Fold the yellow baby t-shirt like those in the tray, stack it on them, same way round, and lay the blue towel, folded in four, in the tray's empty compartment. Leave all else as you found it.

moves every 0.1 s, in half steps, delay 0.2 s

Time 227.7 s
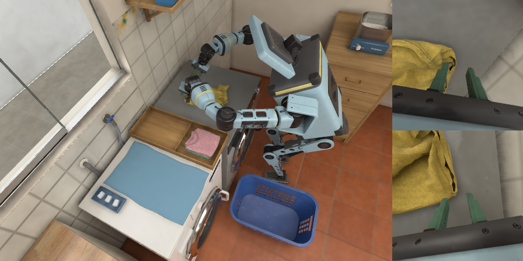C554 R475775561452587487417459537036e570733604 L460775521467586538414456525035e519735436

R531488499516474489500 L529490482495474486500e501486496
R531488499516474489500 L529488482497474488503e502482491
R534490498514474488500 L529490482495474486500
R533484500513474490503e503480500 L529484485494474488500
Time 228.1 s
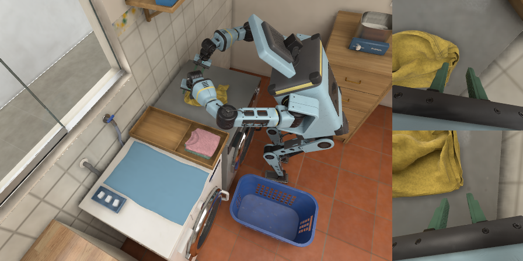C554 R481770562459590488410462521036e571728605 L465770517468590530408463512037e519730434

R533486500513474490500e506474499 L532486484494472488500
R533488500513476490500e503484500 L532488484495472486500
R533490500516476489500e501490498 L531490483495474486500
R531486499514474491500e502480497 L529484485497474488500
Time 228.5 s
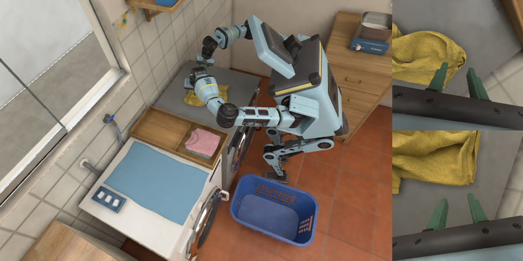C554 R489767561469595491405469496039e572724605 L472767513472594520404473491038e520725433

R534490498514474488500e499486494 L532492481495474486500
R532486501514476488500e501486496 L531488483495474486500
R531484499513474490500 L532486484495474486500
R533490500514474488500 L532488484494474488503
